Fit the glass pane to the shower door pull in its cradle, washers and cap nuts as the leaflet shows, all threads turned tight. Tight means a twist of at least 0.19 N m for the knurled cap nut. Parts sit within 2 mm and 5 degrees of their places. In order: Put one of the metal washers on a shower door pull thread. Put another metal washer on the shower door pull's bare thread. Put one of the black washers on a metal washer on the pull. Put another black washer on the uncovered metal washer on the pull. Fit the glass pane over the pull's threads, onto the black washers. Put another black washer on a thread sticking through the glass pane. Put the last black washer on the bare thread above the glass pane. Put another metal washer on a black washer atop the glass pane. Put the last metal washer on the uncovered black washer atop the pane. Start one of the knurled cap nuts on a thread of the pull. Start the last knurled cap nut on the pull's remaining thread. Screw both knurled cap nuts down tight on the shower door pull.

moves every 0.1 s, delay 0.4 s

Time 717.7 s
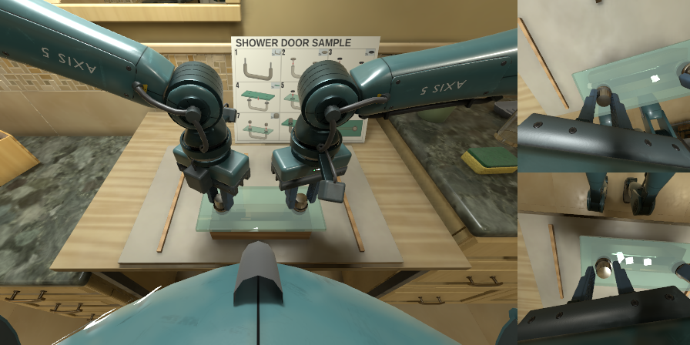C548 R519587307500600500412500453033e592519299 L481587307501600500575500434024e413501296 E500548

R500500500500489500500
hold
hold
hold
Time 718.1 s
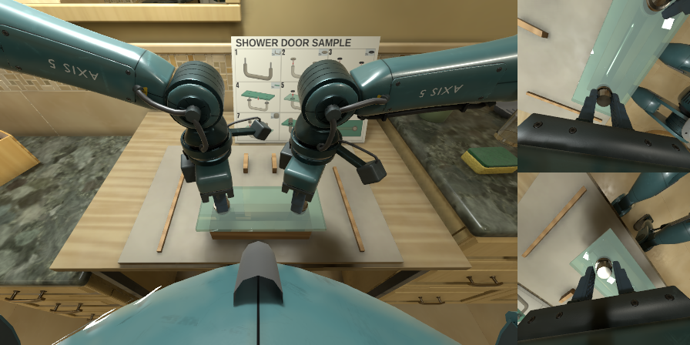C548 R519587307501600500462500407033e592521299 L481587307500600500514500401024e411505297 E500548

hold
L500500500501523500500
R500500500500504500484 L500500500501546500500
R500500500500523500500 L500500501500554500500e497509503
R500500500500543500500 L500500501500554500500
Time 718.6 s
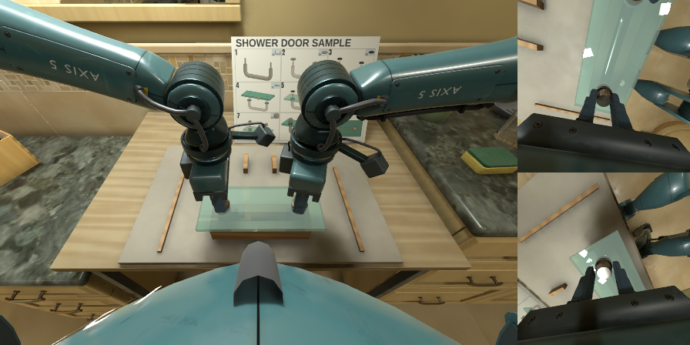C548 R519587307501600500471500404033e592521299 L481587307500600499504499400024e411506297 E500548

R500500501500552500500e500491498 L500500500500555500500
R500500501501553500500 L500500500500555500500
R500500501501554500500 L500500500500555500500e497508502
R500500501500554500500 L500500500500555500500
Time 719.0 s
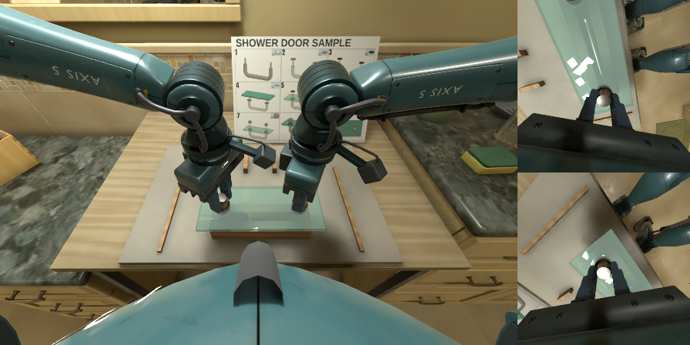C548 R519587307501600500441500419025e592520299 L481587307500600500435500424024e409510299 E500548

R500500501500554500500 L500500500500555500500e498507502
R500500501501553500500 L500500500500555500500
R500500501501554500500e497491498 L500500500500555500500
R501500501501554500500 L500500500500555500500
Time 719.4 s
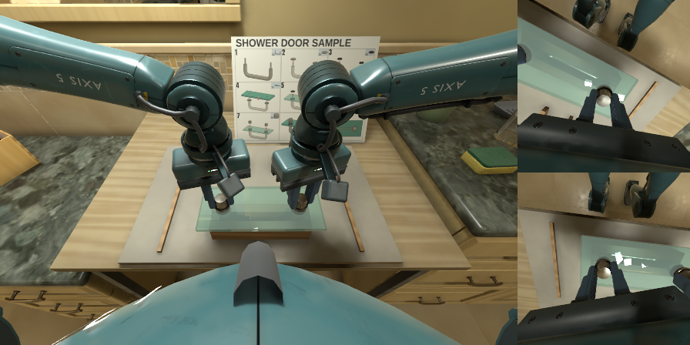C548 R519587307500600500403500477025e592518298 L481587307500600500401500487024e409513300 E500548

R501500501501553500500e497490497 L500500500500554500500e499505501
R501500501501554499500 L500500501500551500500
R501500501501554499500 L500500501500532500500
R501500500501553500500e497490497 L499500501500507500510
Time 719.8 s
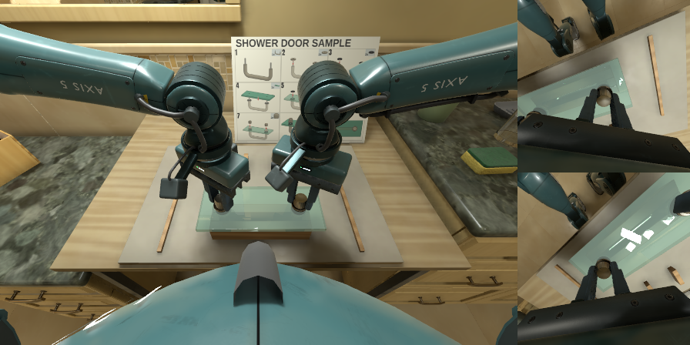C548 R519587307500600500417501555025e591515298 L481588307500600500424501565024e408517301 E500548

R501500500501554500500 L500500500500479500509
R501500500501554499500 L500500500500456501500e503492499
R501500501501554499500 L500500500500446501500
R501500500501553499500e494488496 L500500500501445500500
